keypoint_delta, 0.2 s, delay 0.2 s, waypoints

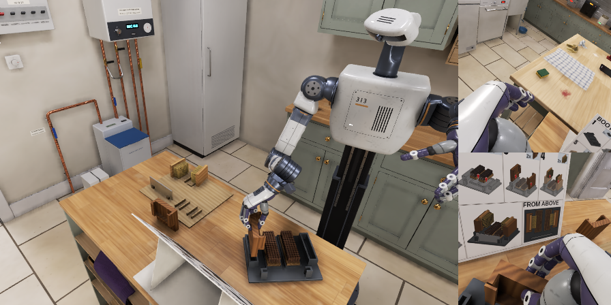R 108 708 668, 2 96 -29, -100 0 -7, 14, tips 15 32 123, 23 62 125, 5 61 125, -10 43 56, -22 41 51. L 461 372 524, -82 57 -6, -18 -15 97, 96, tips 15 12 123, 21 -106 124, 4 -106 125, -13 -107 122, -28 -104 102. Base. Camera 867, 2 53 85, 100 -3 0

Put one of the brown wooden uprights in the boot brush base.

R500507501486501497514501499t502525490i499487495m500487494r500500500l501499501 L499501501t500500500i500500500m500500500l500500500 B500501500
